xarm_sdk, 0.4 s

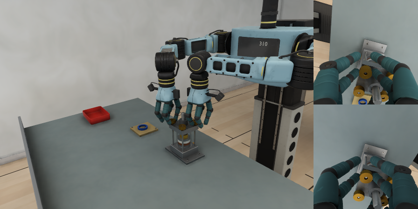R 558 -51 144, 0 0 -100, -96 -28 0, 16, tips 19 -16 131, 19 16 131, -19 19 132, -19 -18 131. L 488 45 144, 0 0 -100, 97 24 0, 16, tips 19 16 131, 19 -16 131, -19 -19 131, -19 19 131. Base. Camera 1025 622 530, -49 -79 -37, -83 55 -6
right.set_servo_cartesian([557.8, -50.8, 143.9, 179.9, 0.2, -73.6])
right.set_gripper_position(119)
right.move_thumb(18.6, -16.2, 130.8)
right.move_index(18.6, 15.7, 130.9)
right.move_middle(-18.6, 19.1, 131.7)
right.move_ring(-18.6, -18.3, 131.2)
left.set_servo_cartesian([488.3, 45.2, 144.1, 179.8, 0.1, 104.1])
left.set_gripper_position(120)
left.move_thumb(18.6, 15.6, 130.8)
left.move_index(18.6, -16.3, 130.7)
left.move_middle(-18.6, -19.3, 131.3)
left.move_ring(-18.6, 18.8, 131.4)
base.move(0.0, 0.0, 0.0)

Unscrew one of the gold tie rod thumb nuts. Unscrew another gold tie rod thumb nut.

right.set_servo_cartesian([570.8, -38.2, 144.3, 180.0, -0.1, -13.7])
right.set_gripper_position(115)
right.move_thumb(18.6, -15.5, 131.2)
right.move_index(18.6, 15.4, 131.3)
right.move_middle(-18.6, 13.6, 130.3)
right.move_ring(-18.6, -14.1, 131.0)
left.set_servo_cartesian([475.6, 34.0, 144.2, 179.8, 0.1, 159.8])
left.set_gripper_position(116)
left.move_thumb(18.6, 15.5, 131.2)
left.move_index(18.6, -15.6, 130.9)
left.move_middle(-18.6, -13.7, 131.2)
left.move_ring(-18.6, 14.8, 130.5)
base.move(-0.1, -0.2, 0.0)
